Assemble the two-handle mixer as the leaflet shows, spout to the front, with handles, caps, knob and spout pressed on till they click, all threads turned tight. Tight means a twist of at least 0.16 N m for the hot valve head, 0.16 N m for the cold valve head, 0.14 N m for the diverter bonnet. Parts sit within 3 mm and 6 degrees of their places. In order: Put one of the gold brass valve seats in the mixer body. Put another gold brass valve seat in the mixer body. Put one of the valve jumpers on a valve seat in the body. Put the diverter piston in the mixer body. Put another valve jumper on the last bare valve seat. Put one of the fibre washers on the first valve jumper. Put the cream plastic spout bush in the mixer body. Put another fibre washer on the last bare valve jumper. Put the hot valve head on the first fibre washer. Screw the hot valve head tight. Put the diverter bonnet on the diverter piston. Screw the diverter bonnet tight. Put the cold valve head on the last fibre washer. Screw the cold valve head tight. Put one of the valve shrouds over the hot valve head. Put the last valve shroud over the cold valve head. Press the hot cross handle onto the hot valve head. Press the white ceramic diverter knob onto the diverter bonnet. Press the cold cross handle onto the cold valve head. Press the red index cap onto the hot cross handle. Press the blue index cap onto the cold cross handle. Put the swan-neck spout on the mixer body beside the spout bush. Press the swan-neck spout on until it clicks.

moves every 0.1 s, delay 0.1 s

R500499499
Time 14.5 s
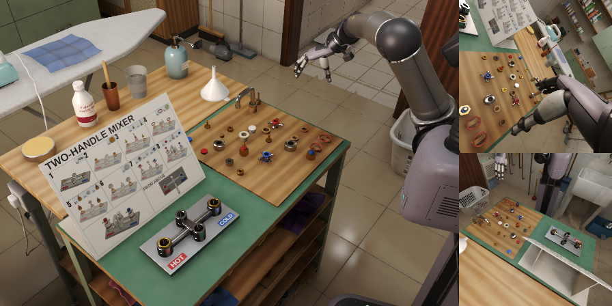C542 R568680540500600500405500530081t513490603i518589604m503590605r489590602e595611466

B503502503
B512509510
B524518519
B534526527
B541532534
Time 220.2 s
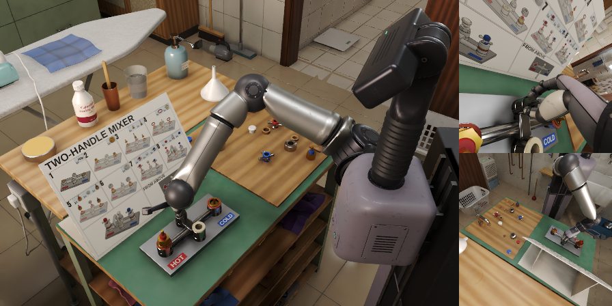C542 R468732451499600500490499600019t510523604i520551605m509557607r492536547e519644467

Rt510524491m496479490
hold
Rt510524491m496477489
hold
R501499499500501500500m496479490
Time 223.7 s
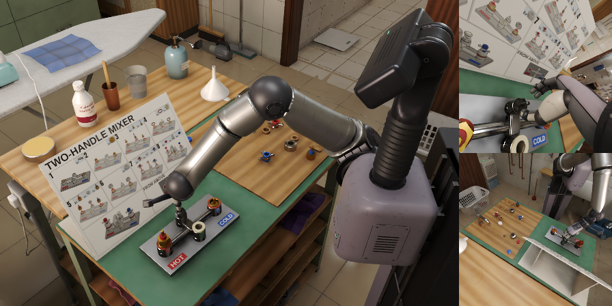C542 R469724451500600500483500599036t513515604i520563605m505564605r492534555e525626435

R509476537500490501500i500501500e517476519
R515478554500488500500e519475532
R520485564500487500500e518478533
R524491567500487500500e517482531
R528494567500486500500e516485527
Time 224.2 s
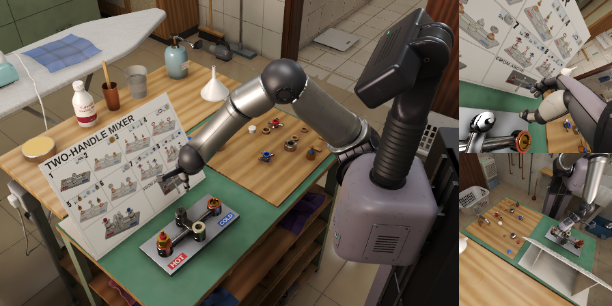C542 R472717466499600500472500596038t513514605i520564605m506565605r492534555e531619439

R533496566500486500500e515488522
R536497563500487499500e511491513
R538499557500488499500e499500490
R540500552500489499500e479521456
R544500548500488499500e466537446
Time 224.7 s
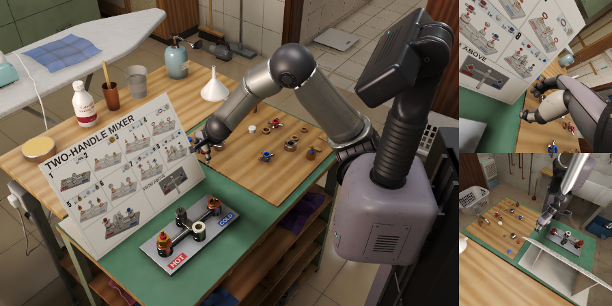C542 R486716494499600500453500588038t513514605i520564605m506565605r492534555e536614446

R548497545500487500500
R552495543501486501500
R556497543501486502500
R562500539501486501500
R566502533501486501500
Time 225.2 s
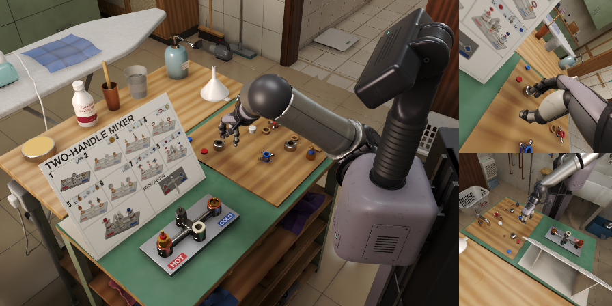C542 R506717512500600499438501579038t513514605i520564605m506565605r492534555e525626436

R569504526501486500500
R572505520501486500500
R573507514501486500500
R574508510501486500500
R574510505500487500500
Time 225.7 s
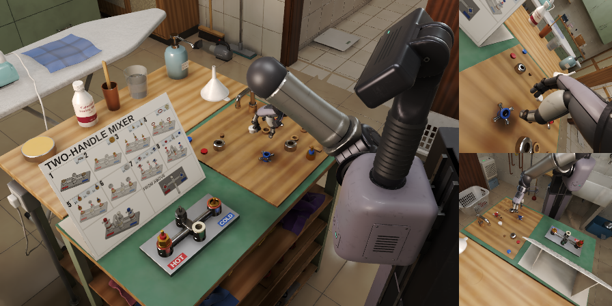C542 R534719522500600500424500565038t513514605i520564605m506565605r492534555e525628457

R575512501500487500500
R573515497500487500500
R570519494500486499500
R558522493500488499500
R543523493500490499500
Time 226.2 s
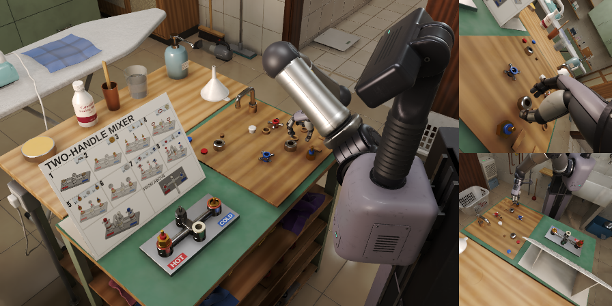C542 R560724522500600500415500552038t513514605i520564605m506565605r492534555e535632482

R526517495500493500500
R513510496
hold
hold
hold
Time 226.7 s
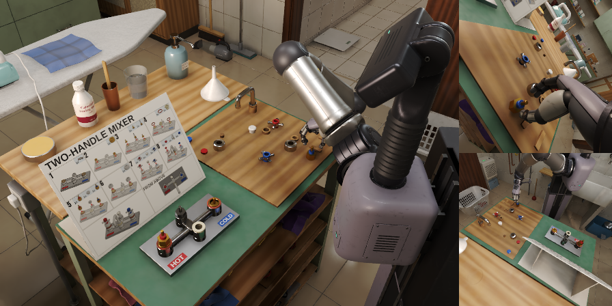C542 R571730520500600500410500544038t513514605i520564605m506565605r492534555e542638493

hold
hold
hold
R498499500
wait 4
R500511499
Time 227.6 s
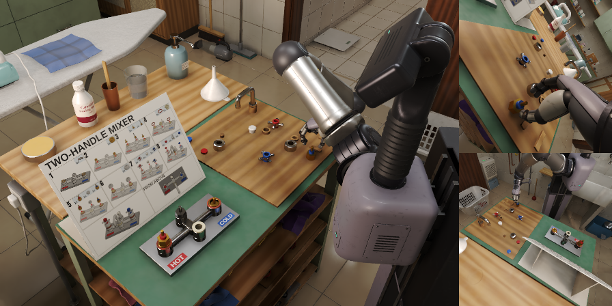C542 R571730521500600500410500544038t513514605i520564605m506565605r492534555e542638493

R500521498501501500500e506512511
R500528498e507516514
R500528499
R500522499
R500516499
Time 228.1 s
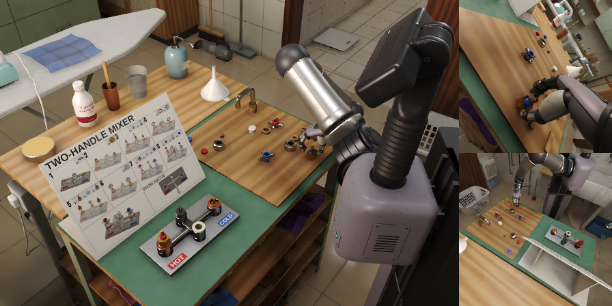C542 R571738521500600500410500544038t513514605i520564605m506565605r492534555e544642497

hold
hold
R500501499
Rt500506500i500496500m500495500
Ri500495500
